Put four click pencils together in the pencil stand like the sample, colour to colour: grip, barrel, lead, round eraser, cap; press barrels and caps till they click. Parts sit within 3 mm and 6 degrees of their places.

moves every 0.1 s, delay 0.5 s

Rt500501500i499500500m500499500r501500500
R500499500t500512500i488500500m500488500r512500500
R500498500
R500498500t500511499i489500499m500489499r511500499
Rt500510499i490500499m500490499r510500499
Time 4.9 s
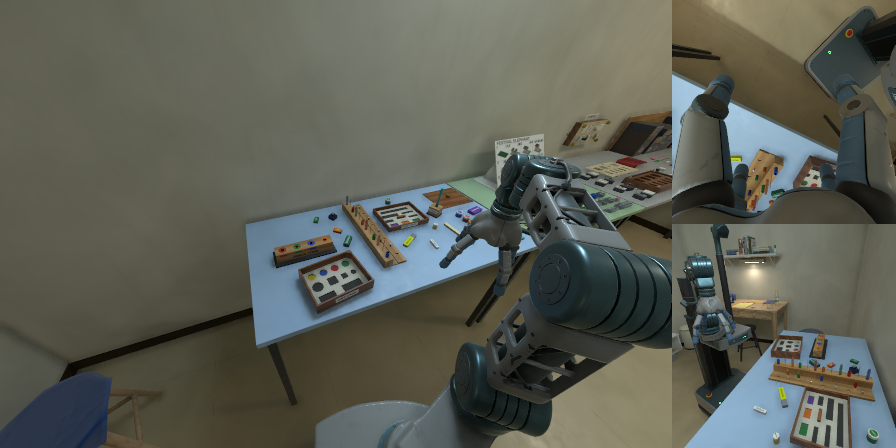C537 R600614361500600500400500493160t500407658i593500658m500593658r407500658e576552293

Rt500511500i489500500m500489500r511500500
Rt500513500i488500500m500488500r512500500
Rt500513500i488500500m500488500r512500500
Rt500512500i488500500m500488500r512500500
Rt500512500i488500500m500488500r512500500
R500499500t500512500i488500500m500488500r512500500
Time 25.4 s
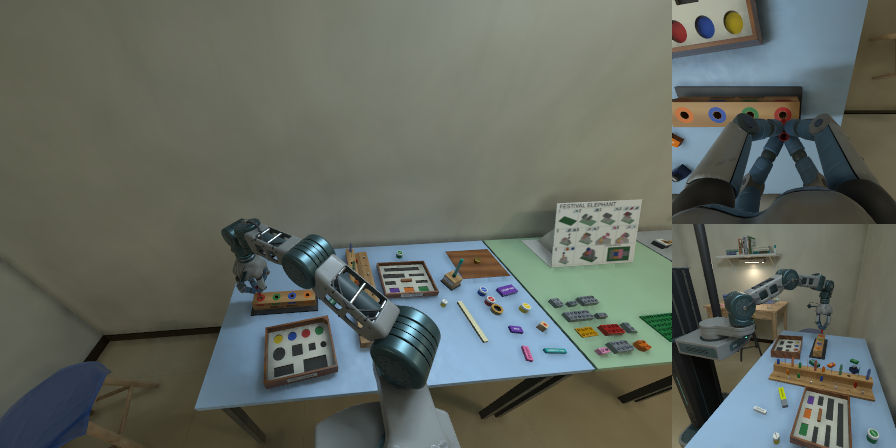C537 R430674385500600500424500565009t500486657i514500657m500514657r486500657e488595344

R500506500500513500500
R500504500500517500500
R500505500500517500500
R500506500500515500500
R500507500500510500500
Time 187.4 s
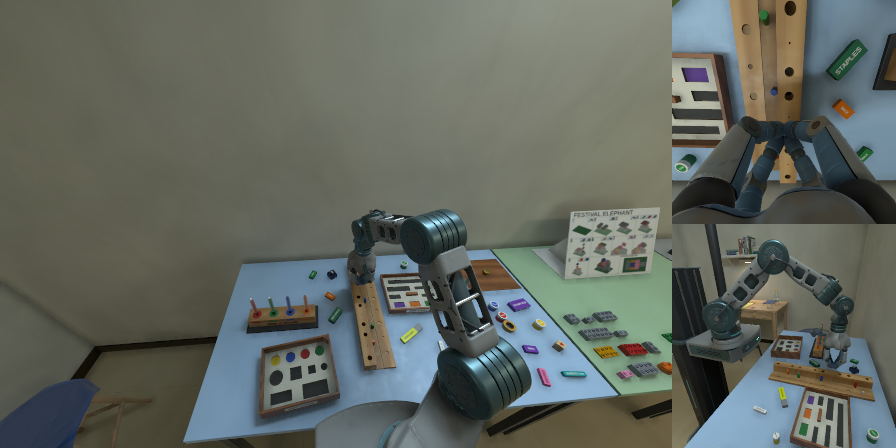C537 R522676395500600501424500565002t500490657i511500657m500511657r490500658e548571339

R453481481
R454481481
R453481480
R453481481
R457483482
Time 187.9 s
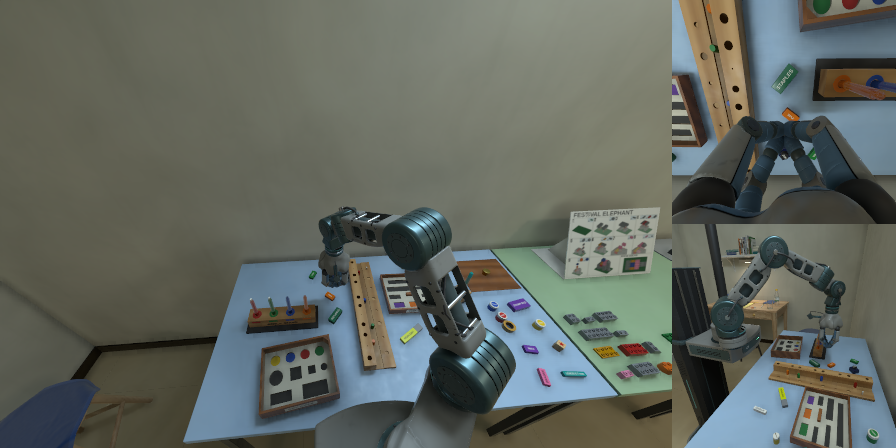C537 R497666384500600500424500565002t500490657i511500657m500511657r490500658e537568334

R463486484
R473493489
R482500493
R492502497
hold
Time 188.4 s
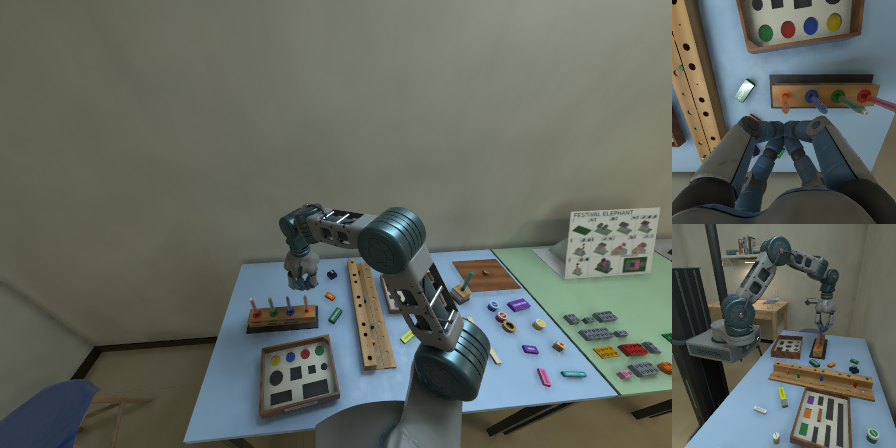C537 R472655374500600500424500565002t500490657i511500657m500511657r490500658e524567331

hold
hold
hold
hold
hold
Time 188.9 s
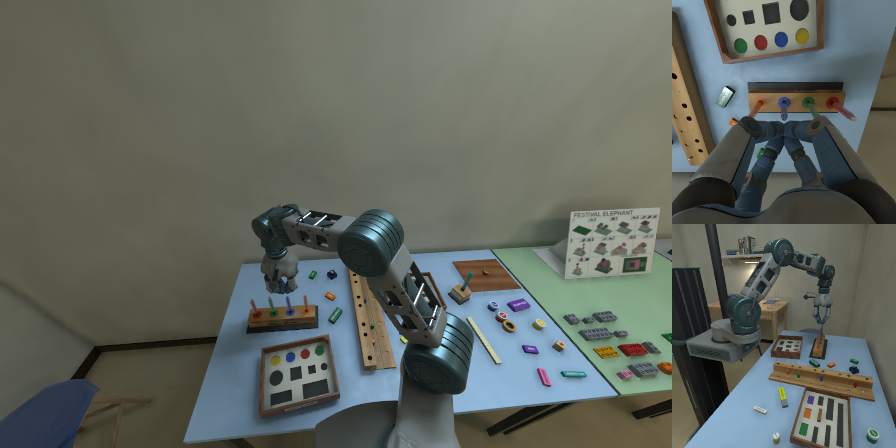C537 R461653369500600500424500565002t500490657i511500657m500511657r490500658e519568330

hold
R500507500e500505501
R500514500e499508502
R501516500
R500514500
R500511500
R500507500
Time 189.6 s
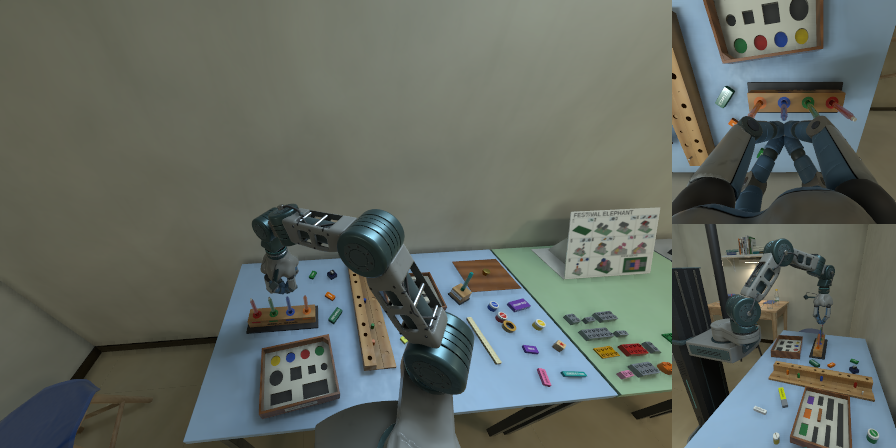C537 R461654369500600500424500565002t500490657i511500657m500511657r490500658e519569331

R500504500
R500503499
R500503499
R501502500
hold
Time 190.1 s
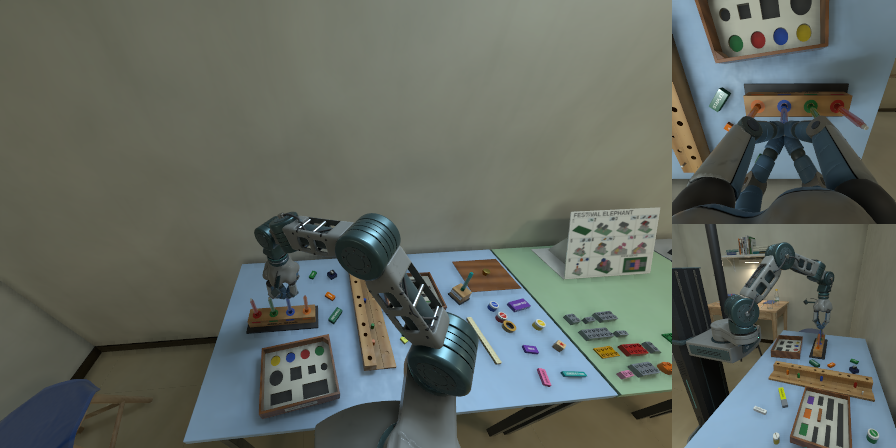C537 R461661369500600500424500565002t500490657i511500657m500511657r490500658e518571332

hold
hold
R499503500
R499506500
R500506500
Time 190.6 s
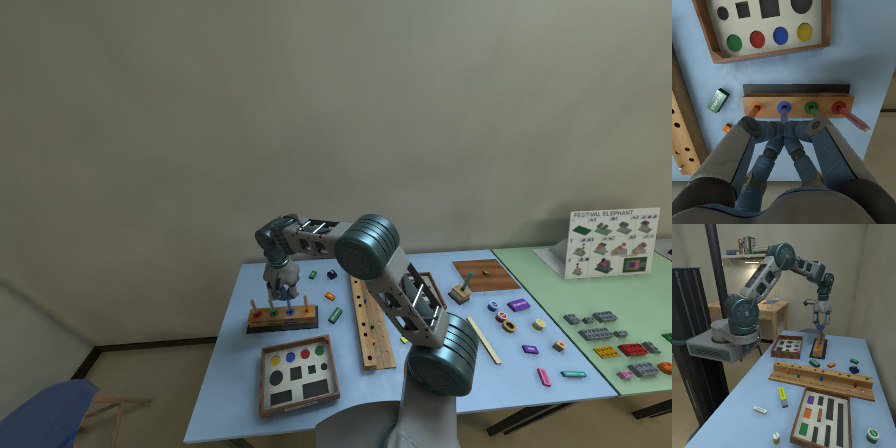C537 R462662369500600500424500565002t500490657i511500657m500511657r490500658e518572332

hold
hold
R500500500
Rt500504498i494500497m500494497r506500497
Rt500501499i498500499m500498499r502500499
Rt500499500i501500500m500501500r499500500
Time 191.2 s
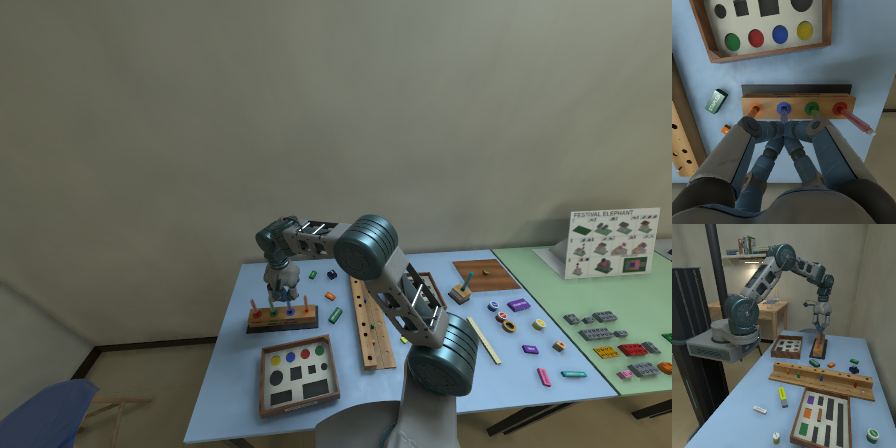C537 R461664369500600500424500565002t500490657i511500657m500511657r490500658e517572332

Rt500497500i503500500m500503500r497500500
Rt500495500i505500500m500505500r495500500
Rt500493500i507500500m500507500r492500500
Rt500495500i505500500m500504500r495500500
Ri502500500
R500498500
R502489501
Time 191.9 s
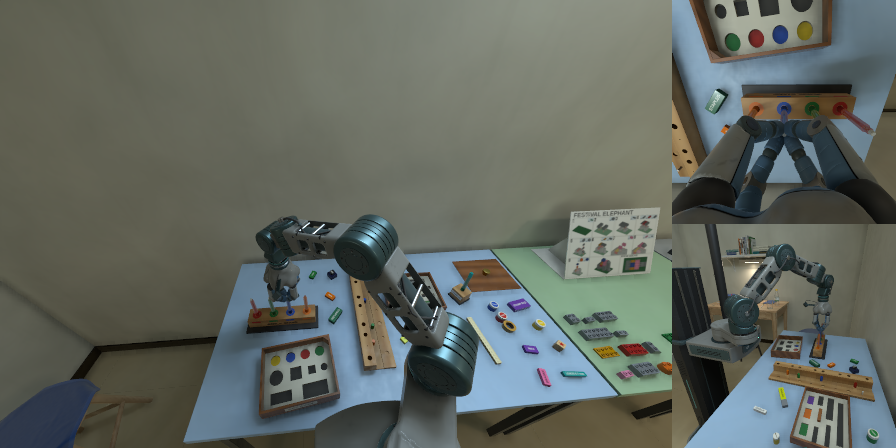C537 R461664369500600500424500565007t500488657i513500658m500513658r488500658e517572332

R505481504
R518484515
R532494525500499500500
R541504531
R542511531500498500500
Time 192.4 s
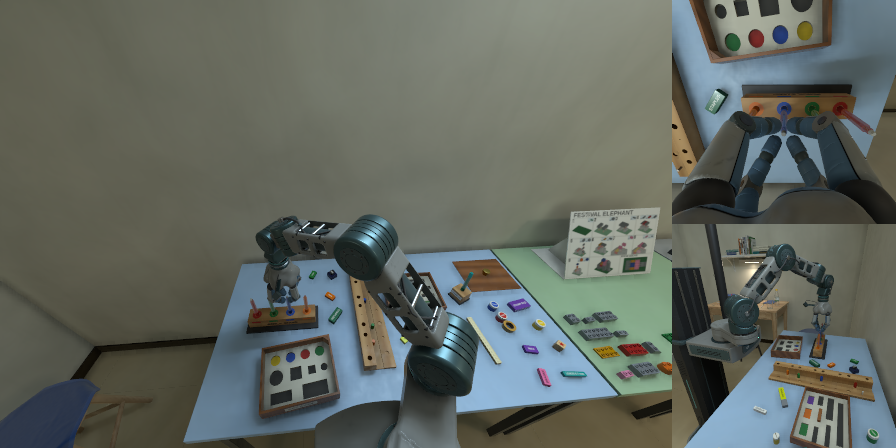C537 R462663369500600500424500565017t500482657i518500658m500518658r482500658e518572332

R541514531
R540514532
R541514532500499500500
R541515531500498500500
R541514531e518513516
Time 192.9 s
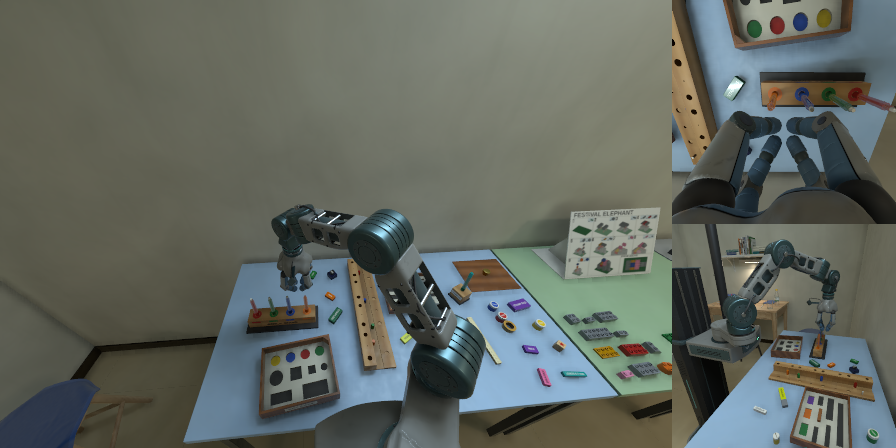C537 R475660380500600500423500564017t500482657i518500658m500518658r482500658e527570335

R540514531501499500500
R540514531501498500500
R540515531
R541515532500499499500
R541514531
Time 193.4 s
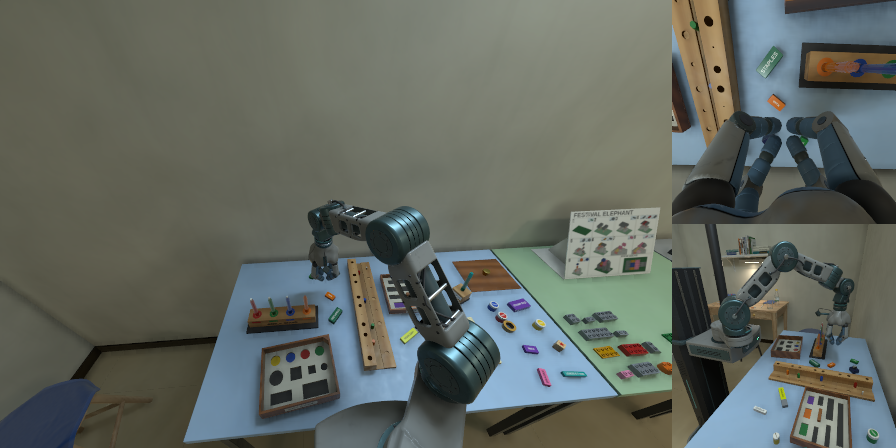C537 R497667397500600499422500562017t500482657i518500658m500518658r482500658e536575343

R540514531501499500500
R539515530501498500500
R536516527
R529518523
R519518515
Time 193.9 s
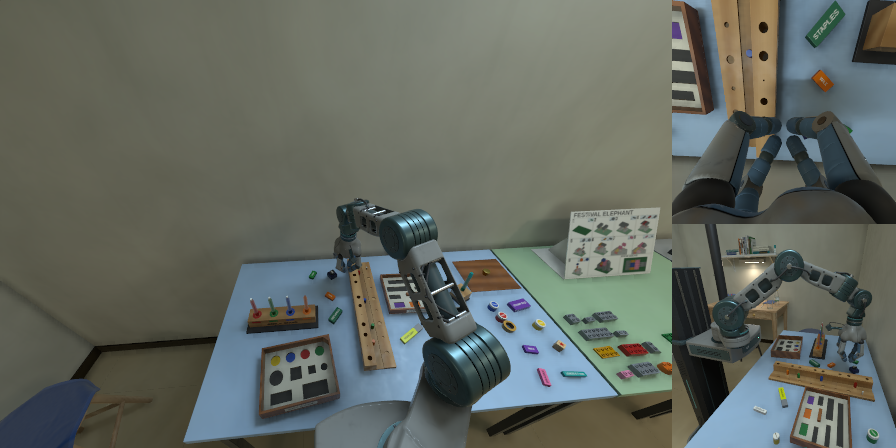C537 R519675413500600499420500560017t500482657i518500658m500518658r482500658e545582353

R509515507
R503508503
R501503501
hold
hold
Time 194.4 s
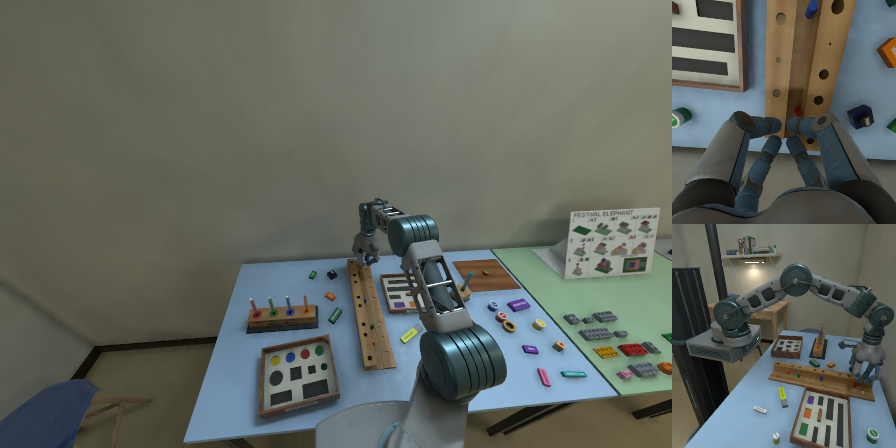C537 R537684427500600499419500559017t500482657i518500658m500518658r482500658e551593362

hold
hold
hold
R500508499e502508500
R499517499e500510502
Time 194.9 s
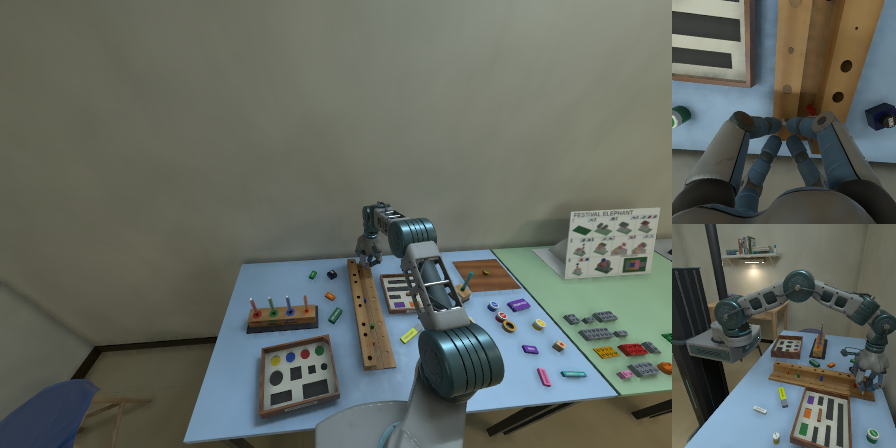C537 R539687429500600500419500559017t500482657i518500658m500518658r482500658e551594363

R500519499e500510502
R499515499500499500500
R500508499
hold
hold
R500500500t500505500i495500500m500495500r506500500
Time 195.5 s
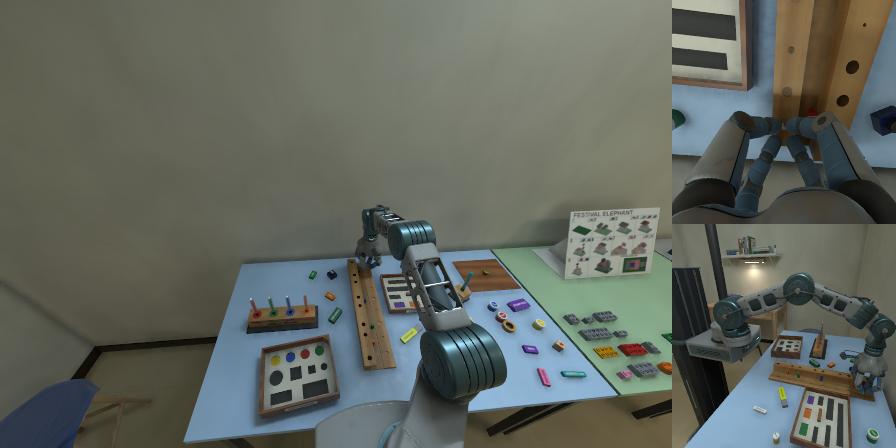C537 R538692428500600500419500559017t500482657i518500658m500518658r482500658e551597364

hold
Rt500505500i495500500m500494500r506500500
Rt500505500i494500500m500494500r506500500
Rt500505500i495500500m500494500r506500500
Rt500506500i494500500m500494500r507500500
Rt500502498i496500497m500496497r505500497
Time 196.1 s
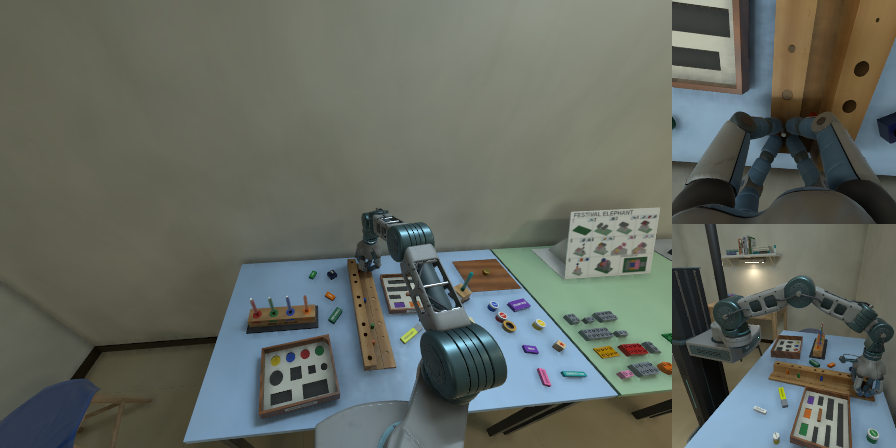C537 R538694428500600500419500558011t500485658i515500658m500515658r485500658e551598364

Rt500505496i491500494m500491494r509500494
Rm500490494r510500493
Rm500491495r509500494
Ri492500496r509500495
hold
